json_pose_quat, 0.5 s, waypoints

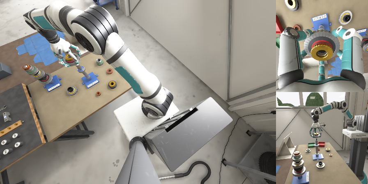R 638 291 1094, -1 0 -100, 90 44 -1, 93, tips 0 -55 146, 51 -16 146, 31 44 146, -32 44 146, -53 -16 146. Base. Camera -6 158 1644, 32 -21 -92, -53 -85 0
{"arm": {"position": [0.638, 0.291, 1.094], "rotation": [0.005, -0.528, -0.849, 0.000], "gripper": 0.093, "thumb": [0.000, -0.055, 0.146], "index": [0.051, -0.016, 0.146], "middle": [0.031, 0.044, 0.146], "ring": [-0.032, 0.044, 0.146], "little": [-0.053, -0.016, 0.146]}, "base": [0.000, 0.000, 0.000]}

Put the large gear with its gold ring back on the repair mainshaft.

{"arm": {"position": [0.640, 0.288, 1.024], "rotation": [-0.001, -0.528, -0.849, 0.001], "gripper": 0.078, "thumb": [0.000, -0.011, 0.130], "index": [-0.004, 0.000, 0.117], "middle": [-0.002, -0.004, 0.117], "ring": [0.001, -0.004, 0.116], "little": [0.004, -0.001, 0.116]}}
